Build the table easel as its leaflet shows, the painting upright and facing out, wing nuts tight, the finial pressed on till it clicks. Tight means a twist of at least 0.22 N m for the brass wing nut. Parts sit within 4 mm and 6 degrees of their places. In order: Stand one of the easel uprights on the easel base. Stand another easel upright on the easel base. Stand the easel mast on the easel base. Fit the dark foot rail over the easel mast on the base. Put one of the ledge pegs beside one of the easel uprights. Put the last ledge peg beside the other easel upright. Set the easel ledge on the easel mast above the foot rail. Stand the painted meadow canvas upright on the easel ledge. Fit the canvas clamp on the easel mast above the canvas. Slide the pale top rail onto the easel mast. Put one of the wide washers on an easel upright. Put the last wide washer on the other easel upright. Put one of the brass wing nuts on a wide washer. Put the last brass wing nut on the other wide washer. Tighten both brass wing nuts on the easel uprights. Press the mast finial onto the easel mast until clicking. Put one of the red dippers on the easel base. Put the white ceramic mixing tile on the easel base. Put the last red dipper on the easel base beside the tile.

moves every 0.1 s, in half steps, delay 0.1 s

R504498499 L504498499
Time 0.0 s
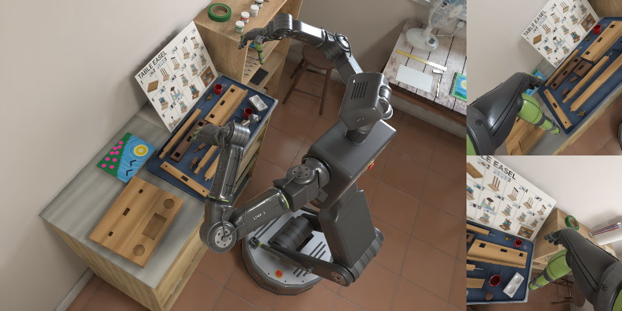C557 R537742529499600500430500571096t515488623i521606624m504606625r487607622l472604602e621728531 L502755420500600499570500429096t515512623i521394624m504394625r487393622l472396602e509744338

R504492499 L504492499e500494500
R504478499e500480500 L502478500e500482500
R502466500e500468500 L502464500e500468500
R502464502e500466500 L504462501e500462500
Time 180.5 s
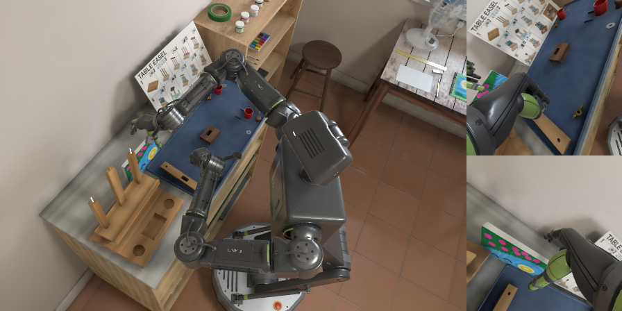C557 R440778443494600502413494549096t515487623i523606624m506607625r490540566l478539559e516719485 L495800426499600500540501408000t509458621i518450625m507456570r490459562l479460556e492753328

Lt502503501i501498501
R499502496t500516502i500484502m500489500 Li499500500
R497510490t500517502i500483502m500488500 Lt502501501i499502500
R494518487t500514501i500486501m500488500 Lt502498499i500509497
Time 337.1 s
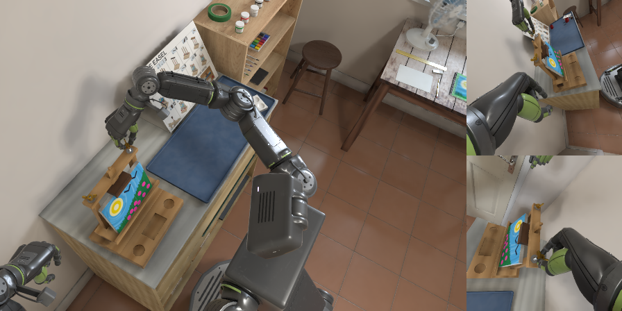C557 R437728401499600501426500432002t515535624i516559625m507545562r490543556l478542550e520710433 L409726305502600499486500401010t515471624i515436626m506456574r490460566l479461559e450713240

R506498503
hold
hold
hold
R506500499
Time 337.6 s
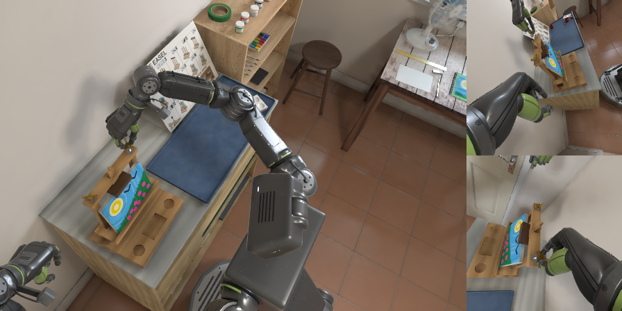C557 R437728402499600501426500432002t515535624i516559625m507545562r490543556l478542550e520711433 L409726305502600499486500401010t515471624i515436626m506456574r490460566l479461559e450713240

R508500499
R508500499
R508498499
hold
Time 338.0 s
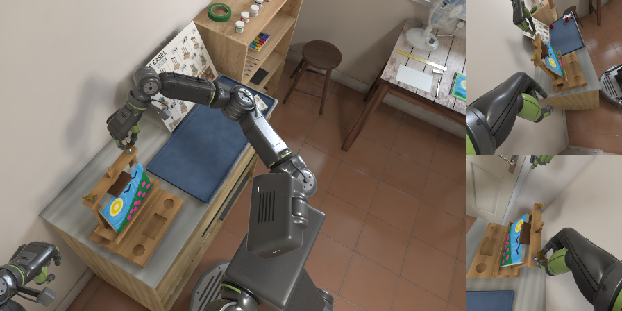C557 R438728401499600501426500432002t515535624i516559625m507545562r490543556l478542550e521711434 L409726305502600499486500401010t515471624i515436626m506456574r490460566l479461559e450713240

hold
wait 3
R502502500e500496498
R502506498
R502508500
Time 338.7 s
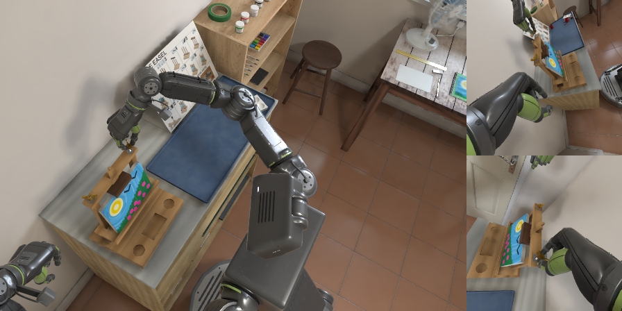C557 R438729401499600501426500432002t515535624i516559625m507545562r490543556l478542550e521710434 L409726305502600499486500401010t515471624i515436626m506456574r490460566l479461559e450713240

R502512500
R504512501
R504510501500506500500
R504504499500542500500
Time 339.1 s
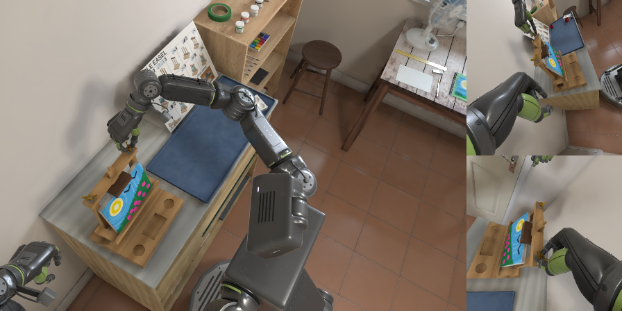C557 R438731401499600501426500433002t515535624i516559625m507545562r490543556l478542550e522712435 L409726305502600499486500401010t515471624i515436626m506456574r490460566l479461559e450713240

R504502499500580500500
R504502499500596500500e533454502
R504502501500600500500
R502500502500602500500
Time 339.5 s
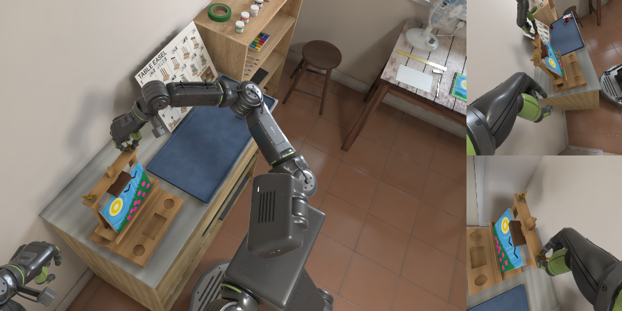C557 R438732401500600502401500485001t513535624i516558625m507545562r490543556l478542550e528703435 L409725305502600499486500401010t515471624i515436626m506456574r490460566l479461559e450713240

R502500500500604500500t505511496i501491497
R502502500500606500500e466448438
R502500502500602502500
R502498502500570502500
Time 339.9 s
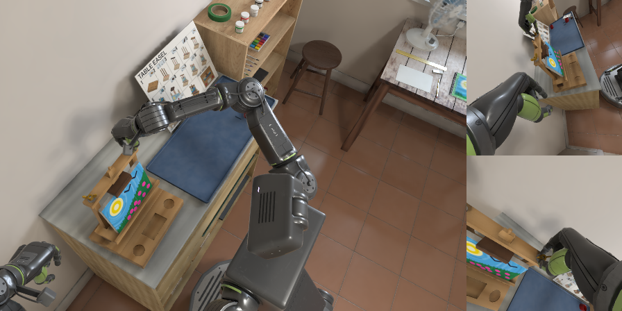C557 R438732401501600501420500560002t512535623i516559625m507545562r490543556l478542550e522692423 L409726305503600499486500401010t515471624i515436626m506456574r490460566l479461559e450713240

R504500499500528500500
R504500501t506511497
hold
R504500501500500500500
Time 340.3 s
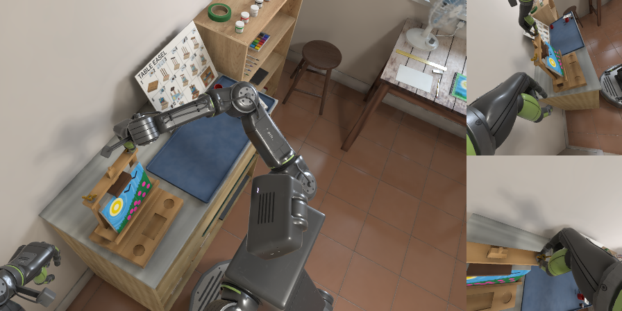C557 R437732401501600501435499576002t513535623i516559625m507545562r490543556l478542550e520691421 L409726305503600499486500401010t515471624i515436626m506456574r490460566l479461559e450713240

hold
hold
Rt504509498i500493498
Rt502504499i500497499
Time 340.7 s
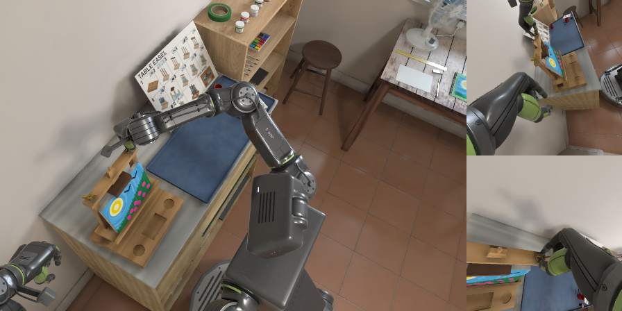C557 R438732401501600502435499576002t514535624i516559625m507545562r490543556l478542550e520691421 L409726305502600499486500401010t515471624i515436626m506456574r490460566l479461559e450713240

Rt500499500i500501500
Rt500497500i500503500
hold
hold
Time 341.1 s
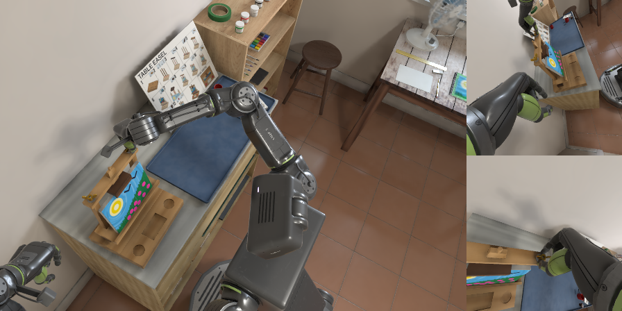C557 R438732401501600501435499576005t514533624i516561625m507545562r490543556l478542550e520692421 L409726305502600499486500401010t515471624i515436626m506456574r490460566l479461559e450713240

R504496499i500501500m500500502r500499502l500499501
R504492499500492500500t501499500i500501500m500497504r500497504l501498505
R504486499500482500500i499501500m500500505r500499505l500499504
R504478501500486500500t501498501i499501500m500498506r500499503l501498504
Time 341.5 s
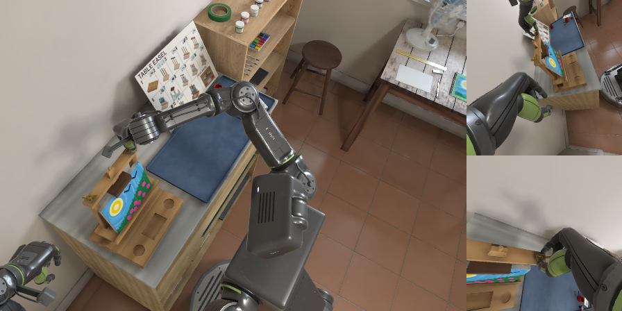C557 R438731401501600502430500571007t514531624i516563625m507543566r490541560l478540554e521692422 L409726305503600499486500401010t515471624i515436626m506456574r490460566l479461559e450713240

R504474501m500500507r500500502l501499504
R502474502r500500502l501499504
R502480500m500501504r500500502
R504486499r500500502
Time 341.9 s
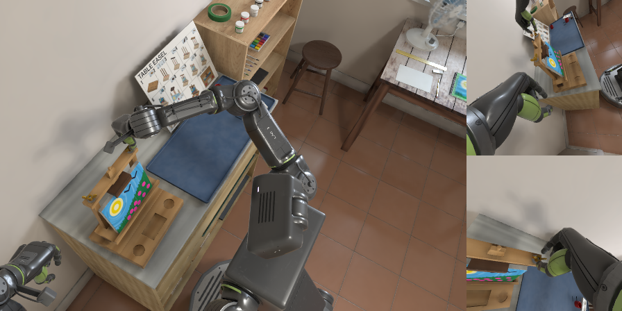C557 R438726401501600502428500570009t515530625i515564625m507543573r490541563l479539559e521690421 L409726305502600499486500401010t515471624i515436626m506456574r490460566l479461559e450713240

Rr500500502l500500501
Rr500500502
hold
Rr500499501
Rr500499501
Rt500496500i500504500 L504498503t500504500i500496499
R504496501502492502500 L509498521500506500500
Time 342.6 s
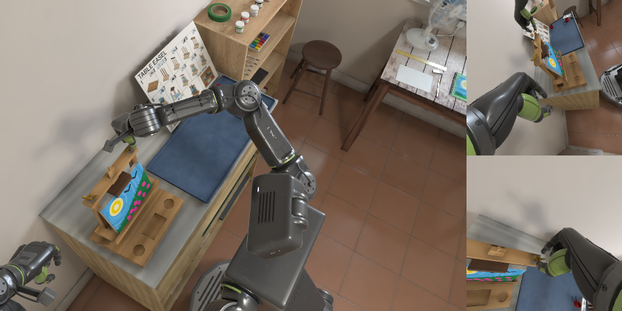C557 R438725401501600502428500570009t515529625i515564625m507543574r490540566l478539560e521690421 L409726305502600499486500401010t515471624i515436626m506456574r490460566l479461559e450713240

R508494503505482505500e516496512 L514496545500514502500i500497500
R513492506509476507500 L515492567503522504500
R515490508511472507500 L516486579505524505500
R513490506511468505500 L515484585505524507500e484480559
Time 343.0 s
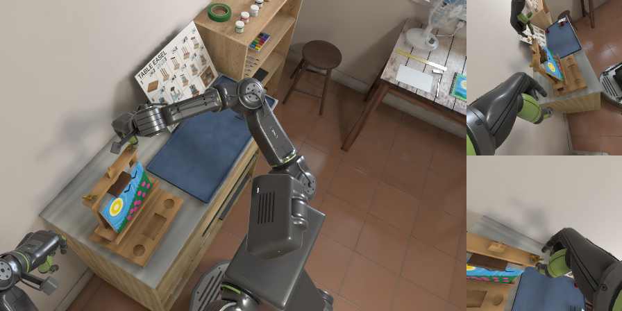C557 R439724401497600507419493559015t515526625i515567625m507543574r490540566l478539560e526690425 L410725316501600500474501403015t515474624i515432625m506456574r490460566l479461559e446711249

R510490503511466505500 L515482587508526511500
R510490503511466505500 L517486584510524513500
R512490502511466505500 L517492584510522513500
R512490500510466503500 L519498582506522513500
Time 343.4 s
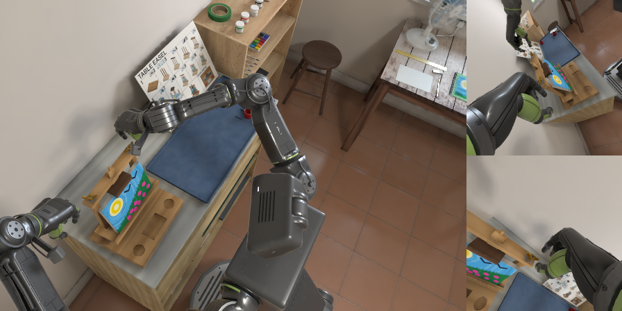C557 R440722403491599514407486535015t515526625i515568625m507543574r490540566l478539560e532692431 L413722335493600507456503410015t515474624i515432625m506456574r490460566l479461559e442708262

R510492501510468501500 L523504582504520512500e494490559
R508492501508466501500 L524508572503516510500e496492549
R510492501508466501500 L519510556503512508500e497498539
R510494499508466499500 L515510538501508506500
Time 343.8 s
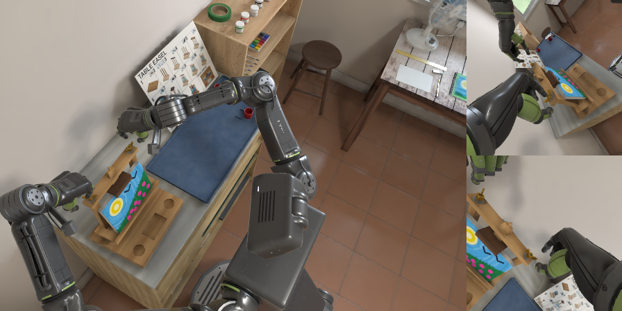C557 R442721403485597518402484509015t515526625i515568625m507543574r490540566l478539559e535695435 L416723352486598510444501417015t515474624i515432625m506456574r490460566l479461559e441707273

R506494497508464497500 L511508523501506504500
R504494497508466497500e505512509 L508502511
R503494496506466497500
R505496495506464497500
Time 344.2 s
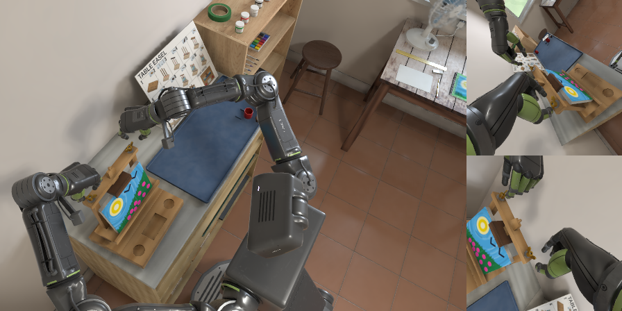C557 R442720403482596520403486482015t515526625i515568625m507543574r490540566l478539560e537698438 L418725357484598511441500419015t515474624i515432625m506456574r490460566l479461559e441707275

R506498497506464497500
R504496497506466497500
R502498498503466496500
R499500496503464496500
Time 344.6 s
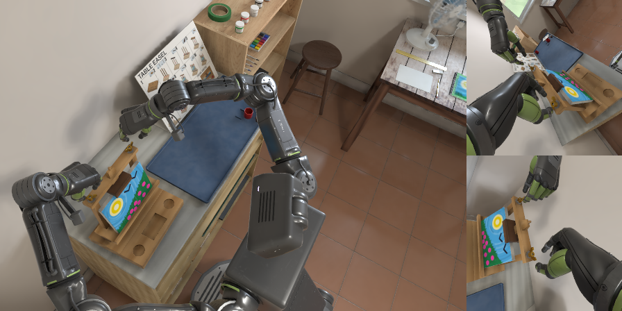C557 R443720402479596519411489456015t515526625i515568625m507543574r490540566l478539559e535702439 L418725357484598511441500419015t515474624i515432625m506456574r490460566l479461559e441707275

R499500496503464496500
R501500496503464496500e481510496
R500500498503466496500
R500502498503464496500
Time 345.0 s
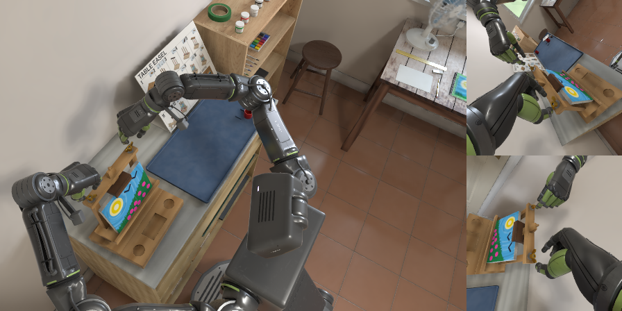C557 R442720401478596515426494433015t515526625i515568625m507543574r490540566l478539560e532704439 L418725357484598511441500419015t515474624i515432625m506456574r490460566l479461559e441707275

R500502498501464496500
R498502498501466496500
R498502498502466498500
R498504498502464498500
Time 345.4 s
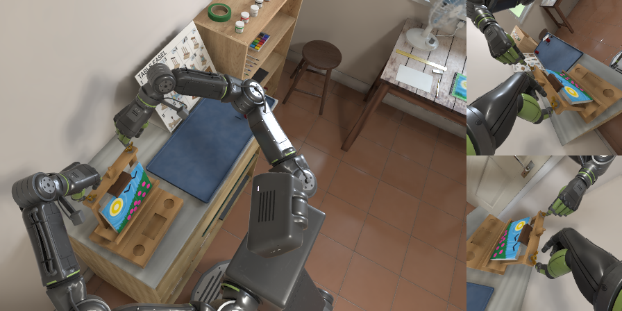C557 R441721401478597511447497415015t515526625i515568625m507543574r490540566l478539560e526708436 L418725357484598511441500419015t515474624i515432625m506456574r490460566l479461559e441707275

R498504500502464498500
R496506501501464496500
R496504501502464498500
R496504501502466498500e468496468
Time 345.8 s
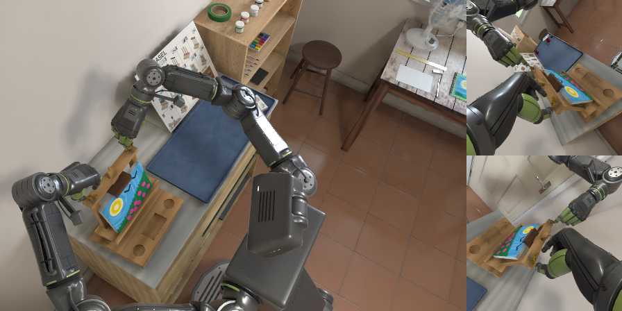C557 R440722401478597505472499404015t515526625i515568625m507543574r490540566l478539560e518710431 L418725357484598511441500419015t515474624i515432625m506456574r490460566l479461559e441707275

R496506501502466498500
R498504500502466498500
R498506502502466498500
R498506502500470500500
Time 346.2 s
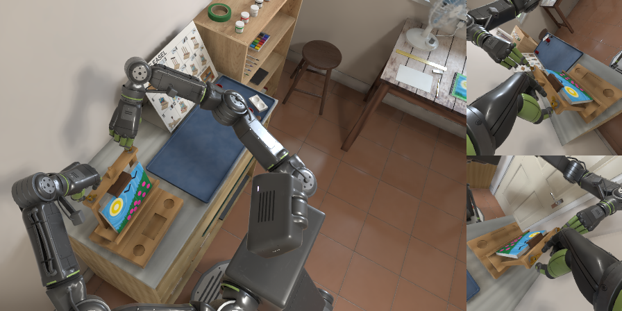C557 R439724401479598500499500400015t515526625i515568625m507543574r490540566l478539559e511709423 L418725357484598511441500419015t515474624i515432625m506456574r490460566l479461559e441707275

R498504500500476500500
R500502500502482500500
R502500500502490500500
R504500499500496500500 L504498499
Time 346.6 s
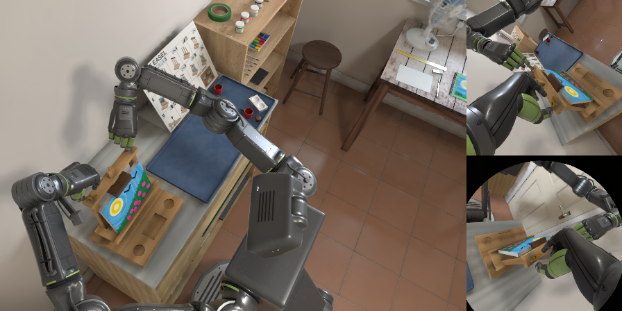C557 R438725401479598496516500401015t515526625i515568625m507543574r490540566l478539559e506708416 L418725357484598511441500419015t515474624i515432625m506456574r490460566l479461559e441707275

R506498501500498500500
hold
hold
hold
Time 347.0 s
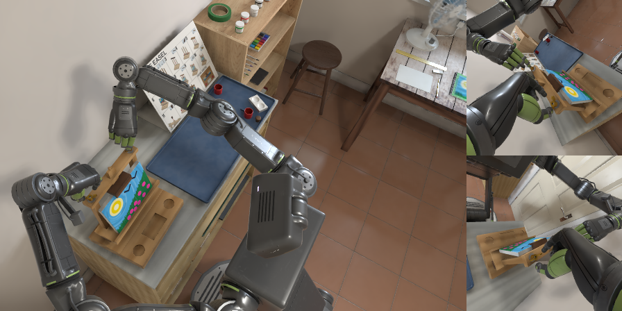C557 R438725401479598496517500401015t515526625i515568625m507543574r490540566l478539559e506707415 L418725357485598511441500419015t515474624i515432625m506456574r490460566l479461559e441707275

hold
hold
R504500497 L504498499
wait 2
R506498499 L502498500
hold
R506500499t500507500i500495500 L504500499t500496500i500505500
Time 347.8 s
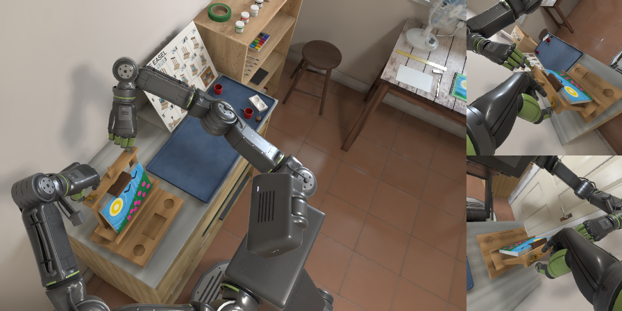C557 R438725401479598496517500401015t515526625i515568625m507543574r490540566l478539559e506707415 L417725357485598511441500419015t515474624i515432625m506456574r490460566l479461559e441707275

R506518497 L502516500500496500500
R505536495t500507500i500495500 L498532500500492500500t500496500i500505500
R505534495500508500500t500506500i500495500 L498530500500502500500t500496500i500505500
R504522497500522500500t501505500i501495500 L500518500500520502500i501505500
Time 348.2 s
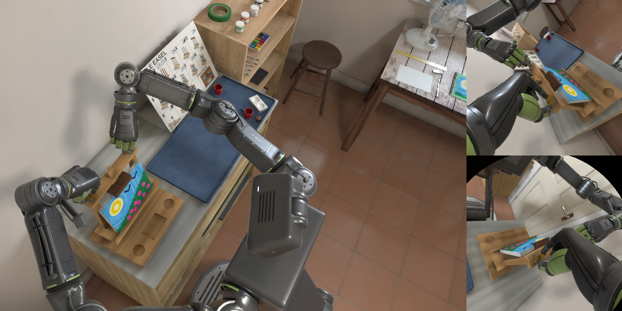C557 R438731400479598497514500401005t514532625i515562626m507543574r490540566l478539560e508712421 L417730357485598511442500418007t515470624i515438626m506456574r490460566l479461559e440710273

R504510499500550500500t502505498i501496499e544510555 L504506499500550502500t500497500i501506500
R504502499500580498500t502509496i501493497m500500497r500501498l501501498e563504564 L502502498500576502500t500501500i500503500
R506500501497596496500t503512495i501491496r500500497 L502500500502562500500t500497499i501505498
R504498501493604493500t503512496i501490496m500500497r500500497l501500497e560478541 L504500499500526500500t500491497i501509496m500500497r500500497l500499498
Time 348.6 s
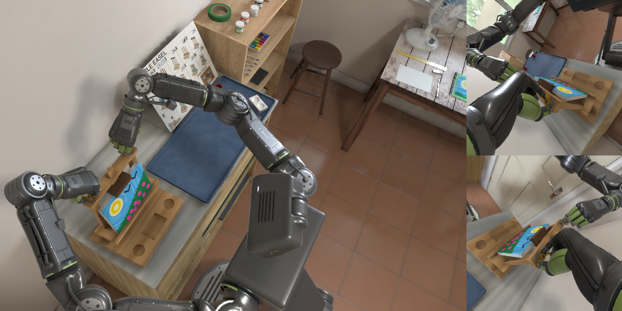C557 R438733401483598508462501408002t514535624i516560625m507544572r490540564l479540558e520713434 L417731357490598518413500450006t516469624i516441626m506456574r490460566l479461559e440711285

R502496498491606491500m500500497r500500497l500500497 Lt500487496i502512495l501500497
R501496496489606489500i502489497m500500497r500500497 Lm500500497r500500497l501499497
R501498496483604492500m500500497r500500497l500500498e526456497 L502498498500500500500m500500497r500500497l501499498
R500498498481604494500m500500497r500500497l501501498 Lm500500497r500500497l500500498
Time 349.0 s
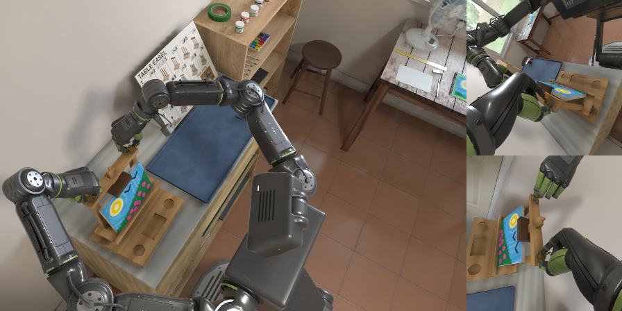C557 R438732400497600506407499463002t513535624i516560625m507544569r490540560l479540555e529704437 L417732357490598518412500452003t516467624i516442625m507456570r490460562l479460556e440711285

R502498502479602497500 Lm500500497r500500497l500500498
R504498501480602501500t504511497m500500497r500501497l500501498e503456475
R504498499480604505500 Lm500500497r500499497l500499498
R504498497483606506500m500500497l500501498
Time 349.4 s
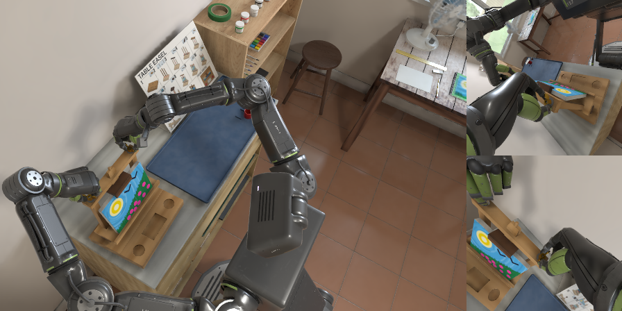C557 R438732400496600491408499539001t513536624i516560625m507544565r490541557l479541552e530695432 L417732357490598518412500452004t516467624i516442625m507456567r490460559l479460554e440711286

R504498497487606508500e471456445
R504498499491608509500t505511497i501488496m500501498r499501499l500501499 Lm500500497r500499499l500499498
R504498499495610509500
R502498500499610504500e436482412
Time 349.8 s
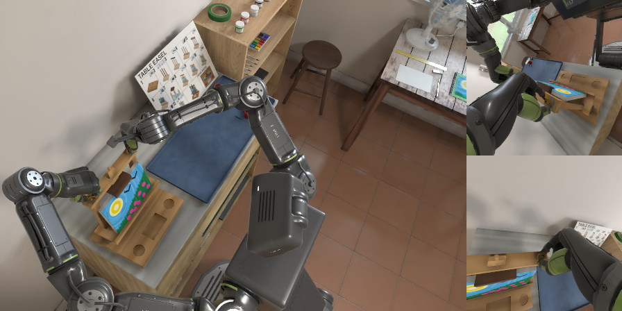C557 R438732400481598492465501594002t514536624i516560625m507545563r490542556l478542551e523687419 L417732357490598518412500452004t516467624i516442625m507456564r490459557l478459551e440711286

R502498498502584502500r500502499 Lm500499499r499499499
R504496497502540500500
R504498499500510500500
hold
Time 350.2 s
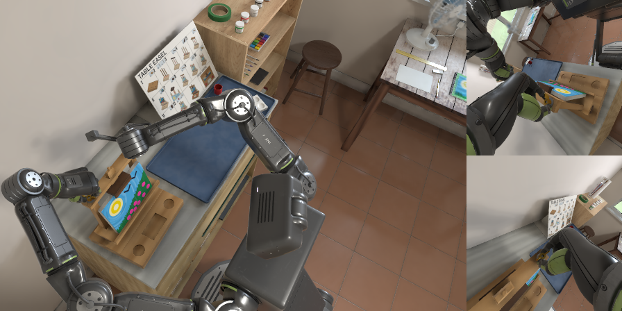C557 R438732400479598500502501600002t515536624i516560625m507545563r490543555l478542551e516686410 L417732357490598518412500452004t516467624i516442625m507455563r490458556l478458551e440711286

R504498501
hold
hold
R502498500
hold
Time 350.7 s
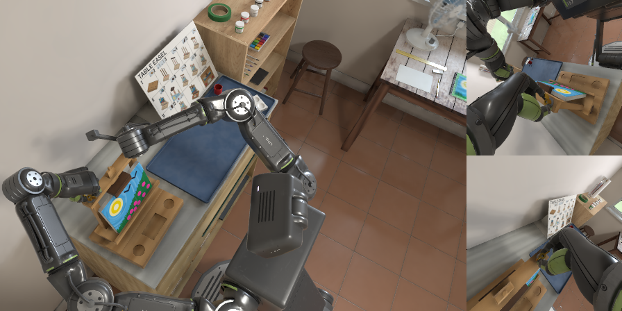C557 R438732400479598500502500600002t515536624i516560625m507545563r490543555l478542551e516686410 L417732357490598518412500452004t516467624i516442625m507455563r490458556l478458551e440711286

R502498502
hold
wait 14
R502496502500490500500t502506498i501493498 L504496499500490500500t500494498i501506498
R501490504500480500500t500501500i500499500 L504492499500480500500t500499500i500501500
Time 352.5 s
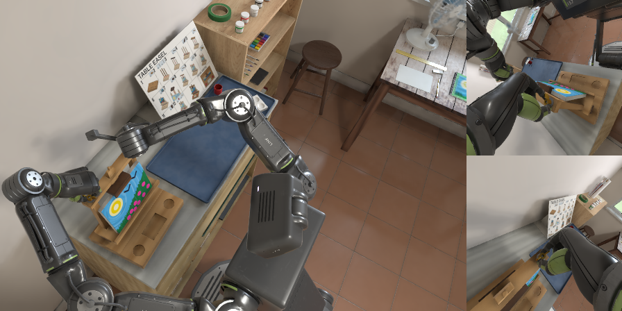C557 R438732400479598500501500600002t515536624i516560625m507545563r490543555l478542551e517686410 L417732357490598518413500451004t516467624i516442625m507455563r490458556l478458551e440711285

R503472504500472500500t500498500i500502500 L504472499500472500500t500502500i500498500
R504454501500462500500t500496500i500504500 L504454501500462500500t500504500i499496500e509476477
R504464501502438498500t500493500i500507500m500500502r500499502l500499501 L506466503498438500500t500506500i499492500m500500502r500501502l500501501e508474457
R502488502503414494500t500493500i500505500m500499505r500498504l500498504 L506488503496414497500t500504500m500502504r500500504l500501504e508480440
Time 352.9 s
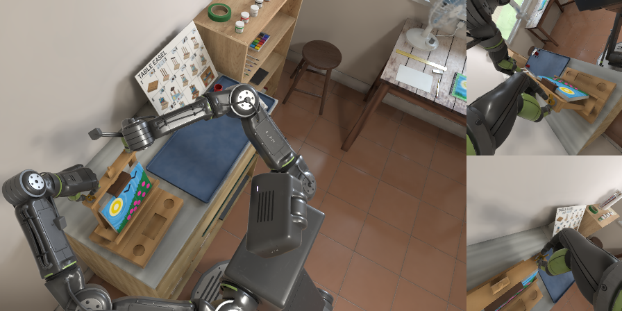C557 R437726401481598495474500597007t515532624i516563625m507545563r490543555l478542551e523685417 L417726357486598514429500430009t515470624i515439625m507455563r490458556l478458551e441707278

R500500502505400491500m499499506r500498507l501497504 L504498503497404492500i500495500m500502508r500501503l500501503e512478440
R498500502507400491500m499500506r500500505l501499505 L501498506498404488500m500501504r500501506l501501505
R498498502513400492500m500500503r500500503e518538546 L499498504500402484500t500501501m500500502l500500503
R500500498517400494500i499500500m500500502r500500502l500500503 L500498502502402482500m499500502r500500504l500500503
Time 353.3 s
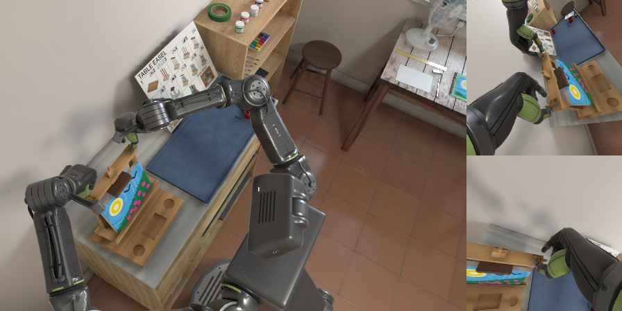C557 R437726401494599490415500553014t515526624i516568625m506544570r490541562l479539556e529692429 L417725357488599501493500400014t515473624i515432625m507457569r490460562l478460556e444701267

R503498496520400495500m500500502r500500502 L500496500506402483500r500500502e522460487
R503498496520400499500m500500502r500500502l500500502 L500496498510402483500m500500502r500500502l501500501
R504498497521400503500m500500502 L501498496512402484500m500500502l501500501
R506500497519402508500m500500502r500499501e481538509 L502498498514402486500m500500502e526456511
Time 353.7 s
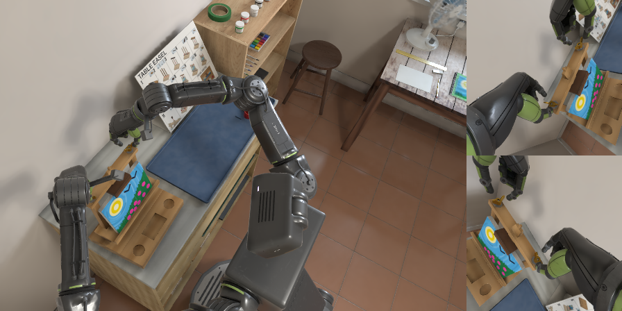C557 R437726400499600503402500480014t515526624i515568625m506544572r490541565l478539559e527702434 L417725357502600502563500422015t515474625i515432625m506457571r490460566l478460558e449693265

R506500497515400510500m500500502r500499501 L502498498517402490500m500500502l500501501
R506500499513398510500m500500502 L503498496515402494500m500499502
R506500501509398511500 L504498497514400498500e529454553
R504498501505400509500 L504496497512402500500
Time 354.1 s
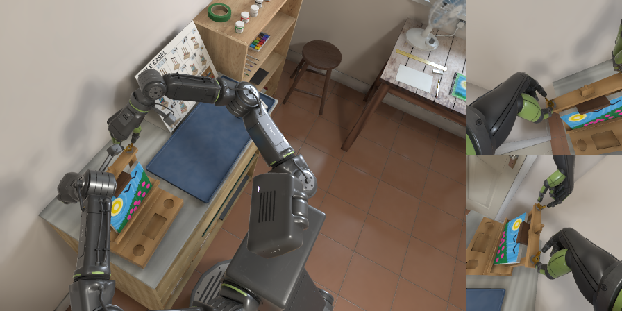C557 R438726400486599509443500418014t515526624i515568625m507543574r490540566l478539559e520710433 L417725357502599516599500486015t515474625i515432625m506457574r490460566l478461559e455683272

R504498503503414506500 L506496499506416501500
R502500502503424504500 L506498499504426501500e524478574
R502500500502436502500 L504498499502438502500
R504498497502464502500 L504498499502464500500
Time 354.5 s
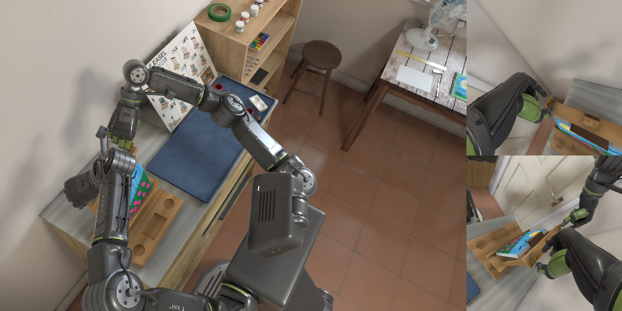C557 R437726401479598498503499400014t515526624i515568625m507543574r490540566l478539559e508710420 L417725357490598518589501546015t515474625i515432625m506456574r490460566l478461559e460678286

R504496497502488500500
hold
hold
R504514499t500504500i500495500 L504516497500498500500t500494500i500504500
